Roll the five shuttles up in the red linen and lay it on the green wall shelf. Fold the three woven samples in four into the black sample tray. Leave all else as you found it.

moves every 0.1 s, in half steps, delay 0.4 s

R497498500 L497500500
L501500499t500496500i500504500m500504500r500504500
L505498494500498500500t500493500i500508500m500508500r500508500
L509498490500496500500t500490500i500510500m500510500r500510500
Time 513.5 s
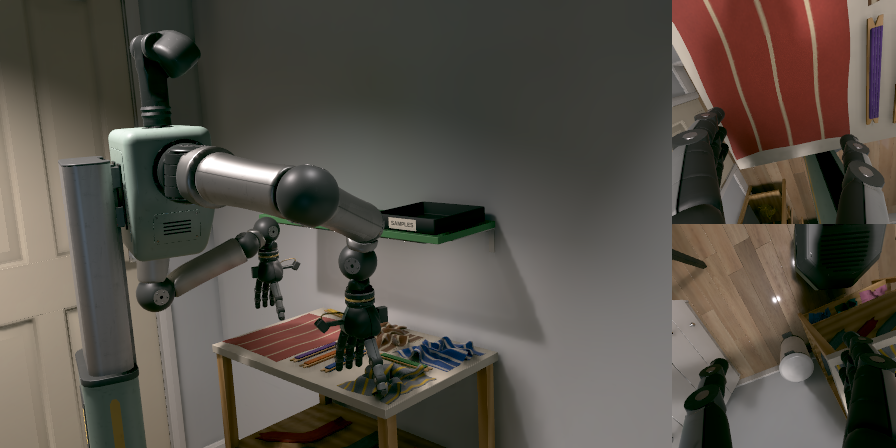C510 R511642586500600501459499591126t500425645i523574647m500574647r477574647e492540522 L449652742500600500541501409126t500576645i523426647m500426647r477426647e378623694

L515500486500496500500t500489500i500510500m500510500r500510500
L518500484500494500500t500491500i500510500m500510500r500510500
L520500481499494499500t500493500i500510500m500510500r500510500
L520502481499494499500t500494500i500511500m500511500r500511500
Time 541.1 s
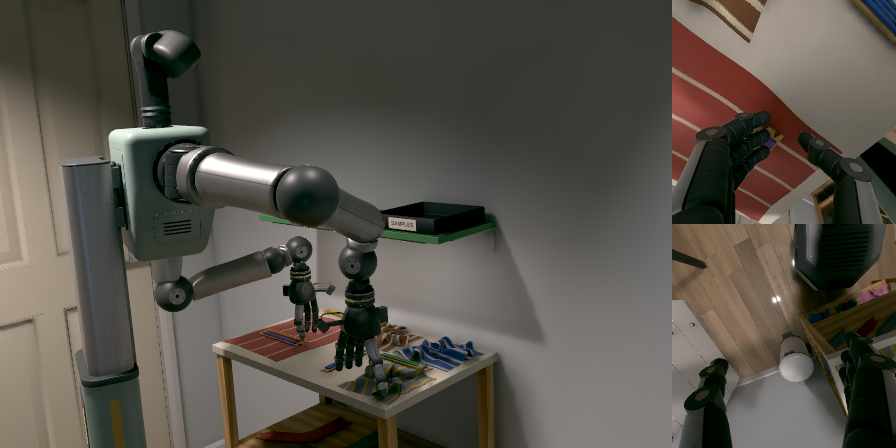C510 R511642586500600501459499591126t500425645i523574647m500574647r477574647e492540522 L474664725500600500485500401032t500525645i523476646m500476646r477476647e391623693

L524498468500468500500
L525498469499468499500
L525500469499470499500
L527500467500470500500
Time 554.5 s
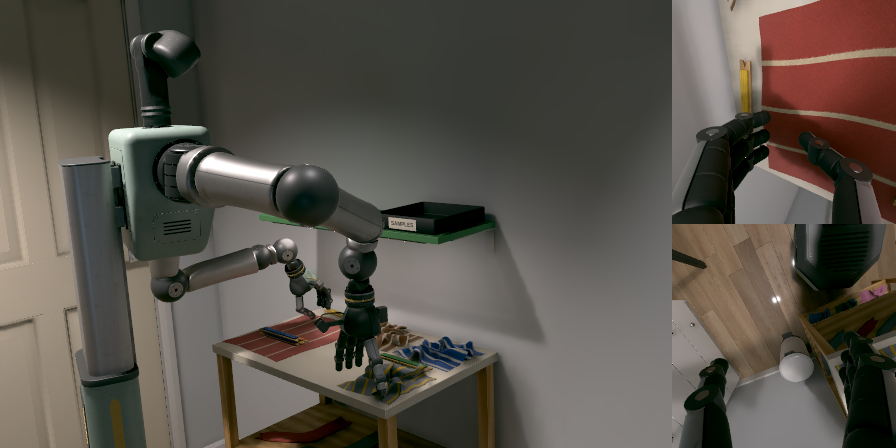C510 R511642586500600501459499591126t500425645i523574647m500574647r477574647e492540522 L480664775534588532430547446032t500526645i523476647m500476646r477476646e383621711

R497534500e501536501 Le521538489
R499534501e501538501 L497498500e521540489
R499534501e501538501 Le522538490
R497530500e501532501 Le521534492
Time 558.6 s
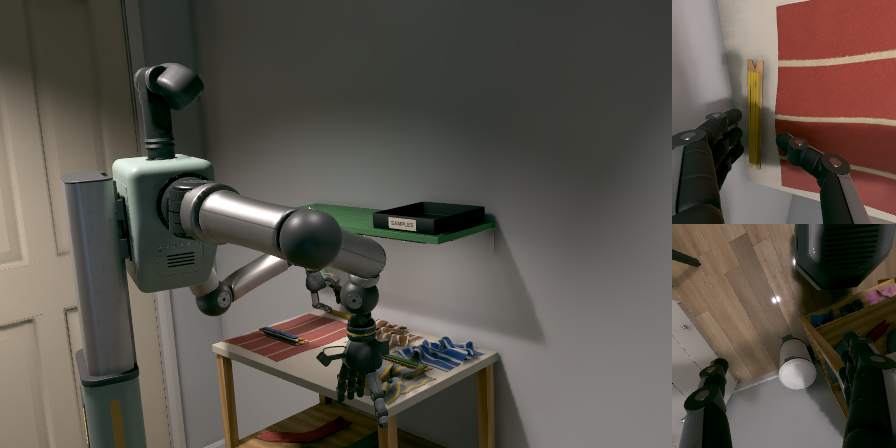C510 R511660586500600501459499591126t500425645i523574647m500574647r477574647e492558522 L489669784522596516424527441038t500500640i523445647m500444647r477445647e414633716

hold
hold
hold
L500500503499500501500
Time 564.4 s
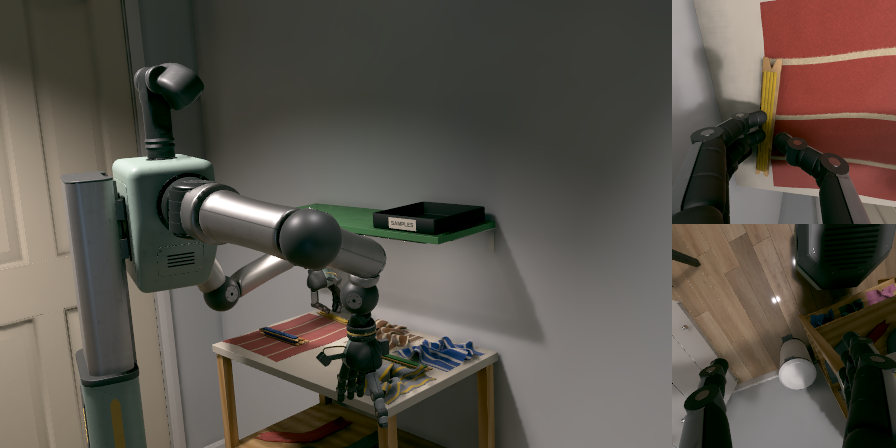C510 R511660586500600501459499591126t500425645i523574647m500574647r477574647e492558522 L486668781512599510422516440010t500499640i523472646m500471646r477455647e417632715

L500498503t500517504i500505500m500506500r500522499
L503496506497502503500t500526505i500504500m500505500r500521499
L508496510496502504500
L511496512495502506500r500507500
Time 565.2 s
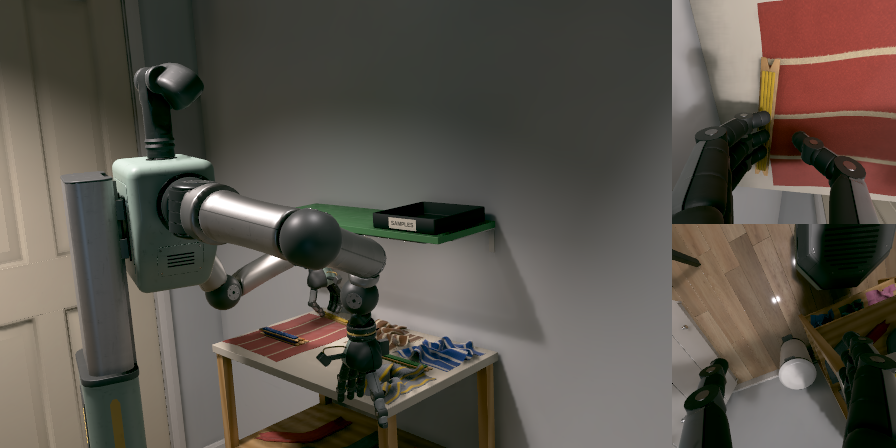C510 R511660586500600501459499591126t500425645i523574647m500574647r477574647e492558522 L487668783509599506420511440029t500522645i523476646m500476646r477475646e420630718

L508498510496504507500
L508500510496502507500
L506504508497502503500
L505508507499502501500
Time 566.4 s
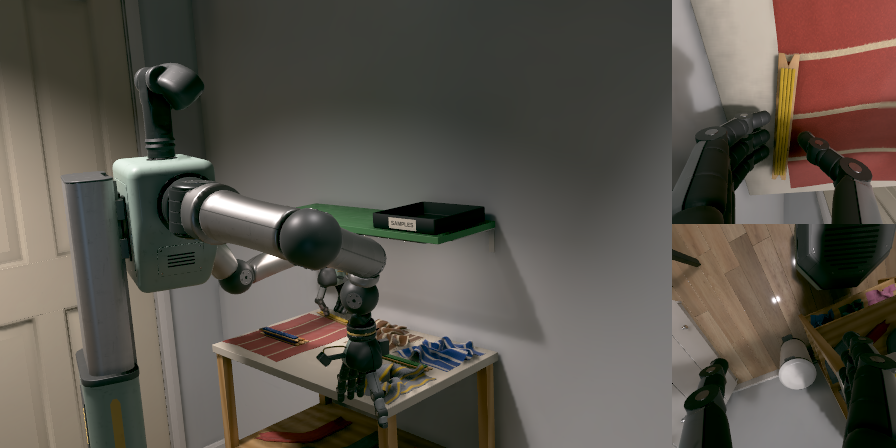C510 R511660586500600501459499591126t500425645i523574647m500574647r477574647e492558522 L492670787500600501417500444032t500525645i523476646m500476646r477476647e426623728

L499506501
L499510501
L499512501
L499510501499498501500
L500508500
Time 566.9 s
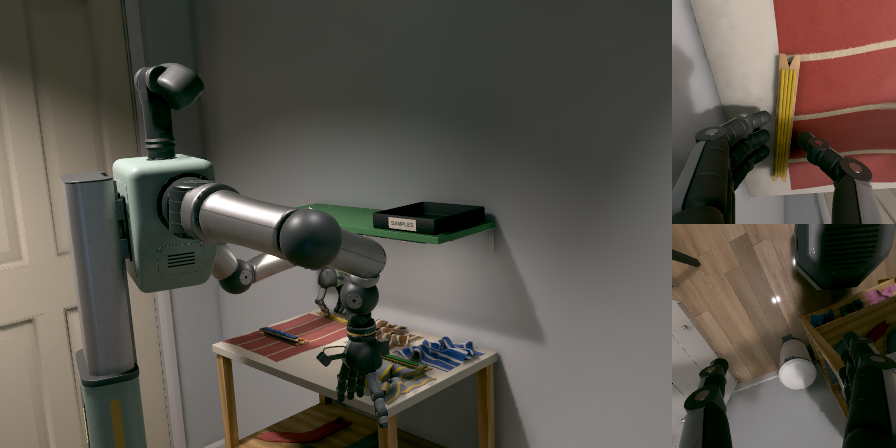C510 R511660586500600501459499591126t500425645i523574647m500574647r477574647e492558522 L492671788500600501417500444032t500525645i523476646m500476646r477476647e426623728

L500506500
L497506500
hold
L497502500
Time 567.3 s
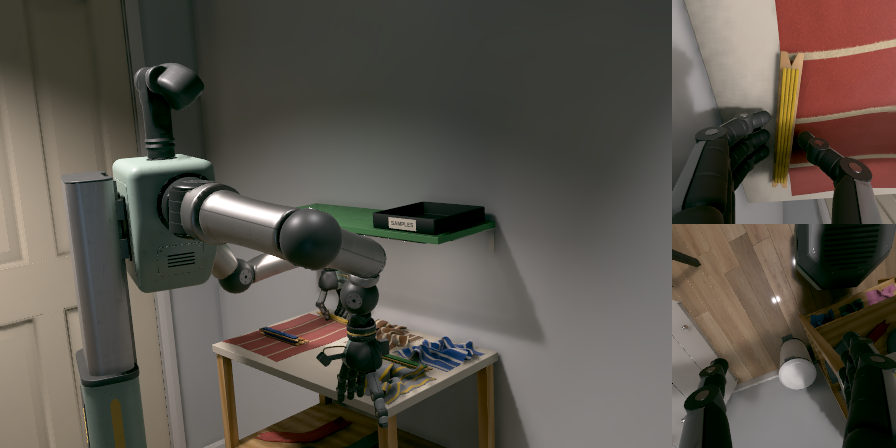C510 R511660587500600501459499591126t500425645i523574647m500574647r477574647e492558522 L492673788499600500418499443032t500525645i523476646m500476646r477476647e426622729

Lt500501500
hold
hold
Lt500497500i500503500m500502500r500503500
Lt500496500i500504500m500504500r500505500
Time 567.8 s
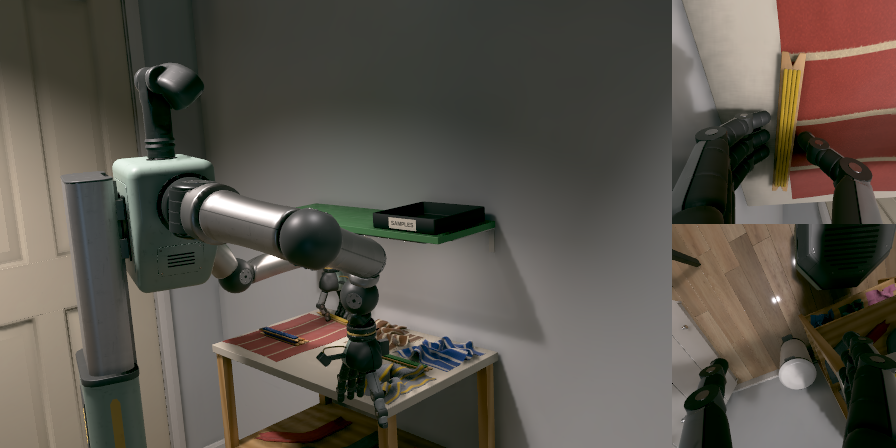C510 R511660586500600501459499591126t500425645i523574647m500574647r477574647e492558522 L493674788499600500418500443032t500525645i523476646m500476646r477477647e426622729

Lt500496500i500504500
Lt500495500i500504500m500504500r500505500
Li500504500m500504500r500505500
Lt500496500i500504500m500504500r500505500
Lt500495500i500504500m500504500r500505500
Lt500501500i500505500m500504500r500501500
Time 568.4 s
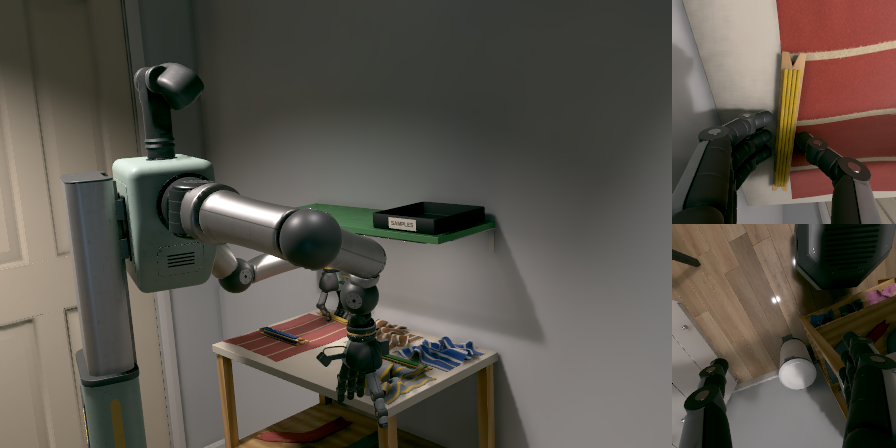C510 R511660586500600501459499591126t500425645i523574647m500574647r477574647e492558522 L492674788499600500418500443026t500523645i523480646m500480646r477481647e426622729

Li500499500m500504501
Lt500496499i500501499m500501500r500503499
Lt500492498i500503499m500502499r500504499
Lt500489497i500505499m500503498r500506498
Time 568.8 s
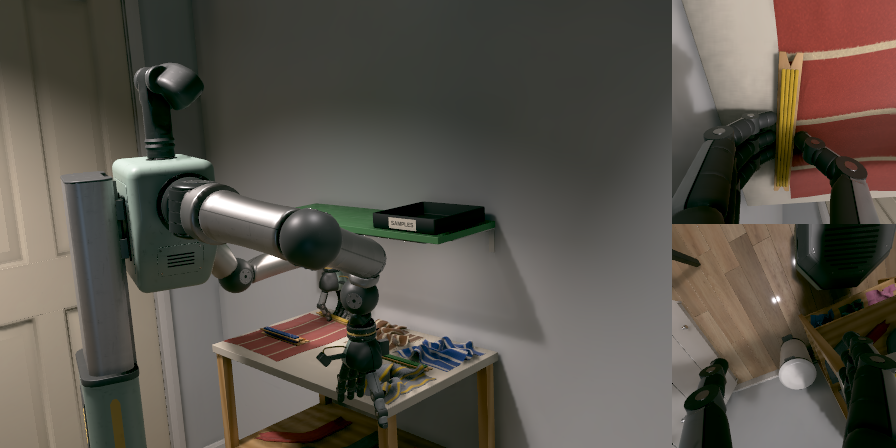C510 R511660586500600501459499591126t500425645i523574647m500574647r477574647e492558522 L492674788499600500418499443020t500521645i523483647m500483646r477484647e426622729

hold
hold
L497496500
L497492500
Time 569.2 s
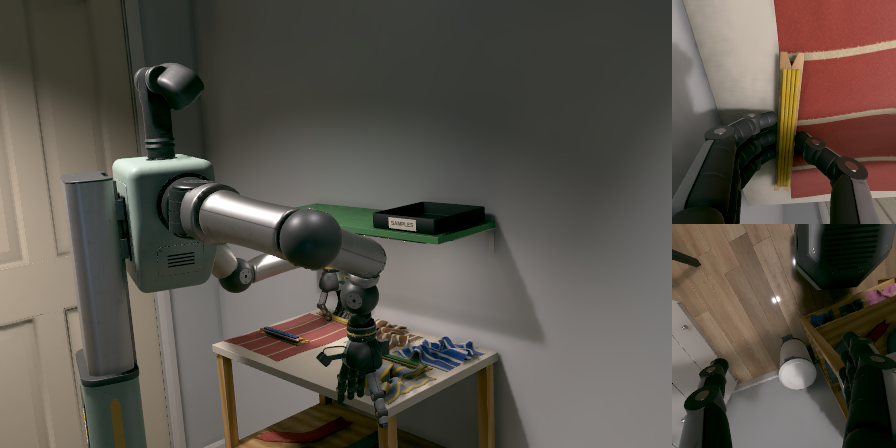C510 R511660586500600501459499591126t500425645i523574647m500574647r477574647e492558522 L493674788499600500418499443019t500521645i523484646m500484647r477485647e426622729

L497486500
L499484499
L496484496501500496500
L491486492503500494500
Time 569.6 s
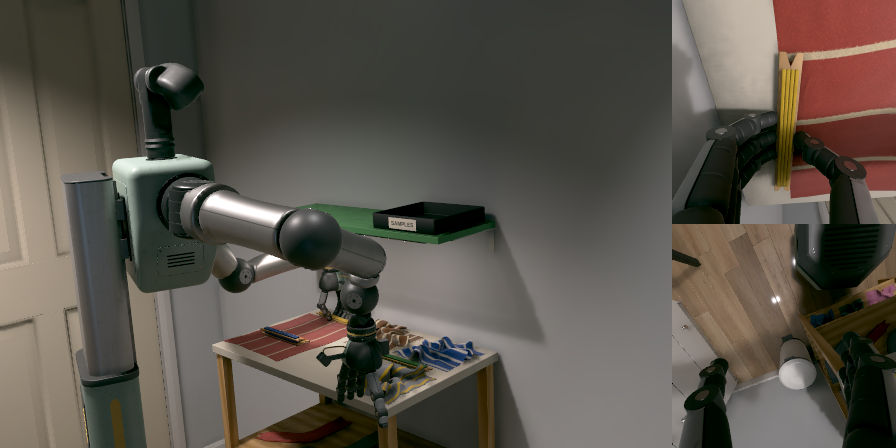C510 R511660587500600501459499591126t500425645i523574647m500574647r477574647e492558522 L492674788499600500418499443018t500520645i523484647m500484646r477485647e426622729

L485486487505498494500
L481484483505496494500
L476488479503496494500
L476490476503496494500
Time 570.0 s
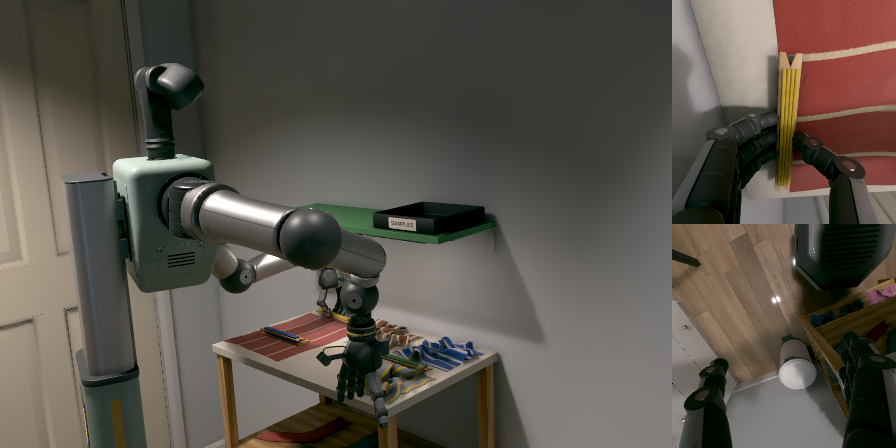C510 R511660587500600501459499591126t500425645i523574647m500574647r477574647e492558522 L492671787501600501418501443017t500519645i523484647m500485646r477486647e425624726

L473492473503496497500
L472496472503496497500
L469496472503496497500
L467496468501496499500
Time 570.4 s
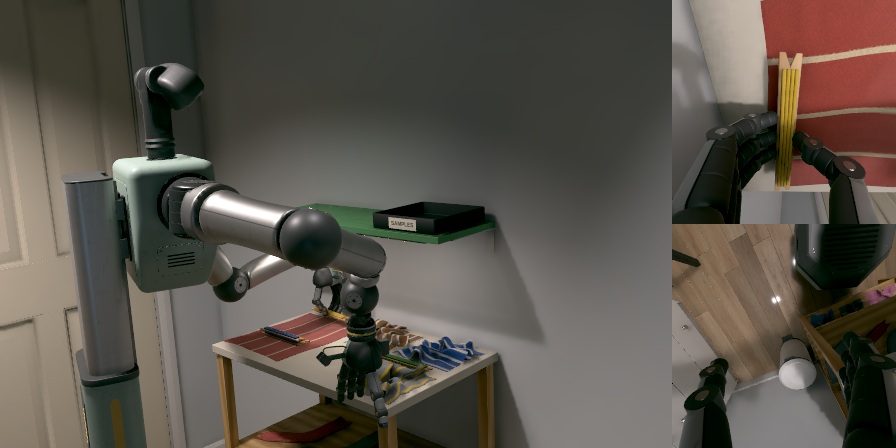C510 R511660586500600501459499591126t500425645i523574647m500574647r477574647e492558522 L488668783506600504419507441017t500519645i523484647m500485646r477486647e421629719

L467496468501494499500
L469498469500494497500
L467498471500496497500
L466496469501496499500
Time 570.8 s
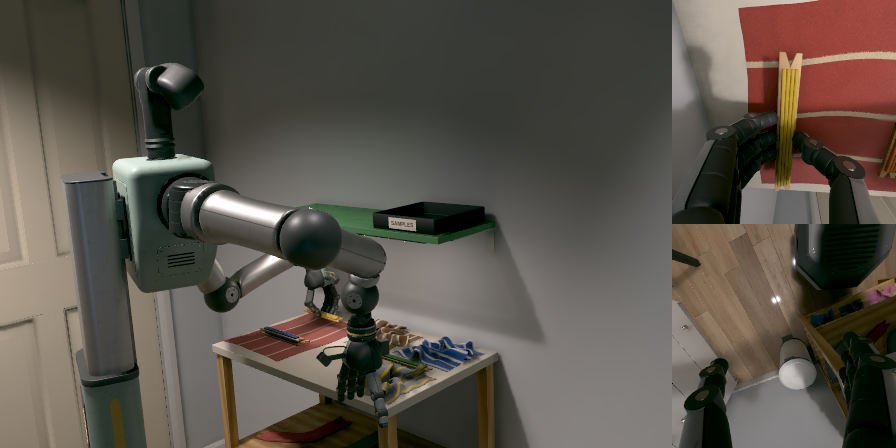C510 R511660586500600501459499591126t500425645i523574647m500574647r477574647e492558522 L482667777508599507421510439017t500519645i523484647m500485646r477486647e416633712

L466498469501496499500
L467498468501496499500e480510463
L469498469500496500500
L467498471499496501500
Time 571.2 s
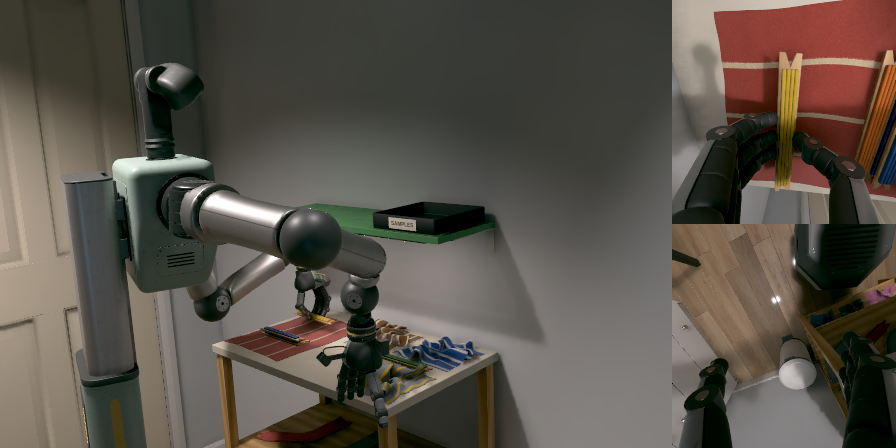C510 R511660586500600501459499591126t500425645i523574647m500574647r477574647e492558522 L475667770509599508424512436017t500519645i523484647m500485646r477486647e410636703

L469498472497498503500
L469498472496498504500
L469498472496498504500
L469498472496498504500
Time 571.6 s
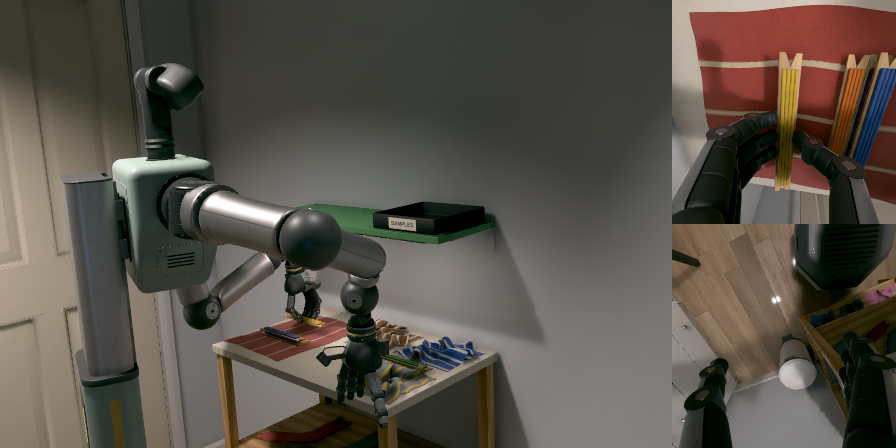C510 R511660586500600501459499591126t500425645i523574647m500574647r477574647e492558522 L469666763510599509426513434017t500519645i523484647m500485646r477486647e405638696

L472498475
L478500480496498502500
L482500487
L487500491499498501500
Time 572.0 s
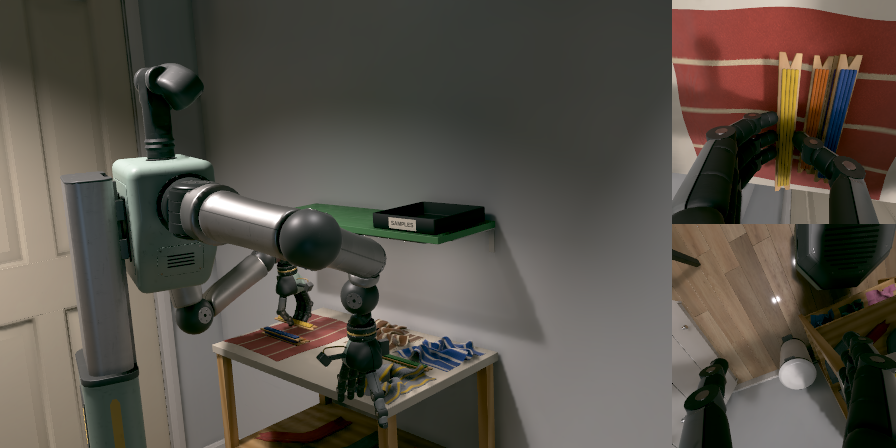C510 R511660586500600501459499591126t500425645i523574647m500574647r477574647e492558522 L462666756507600507427510433017t500519645i523484647m500485646r477486647e401639690

hold
hold
hold
L497500500499502501500
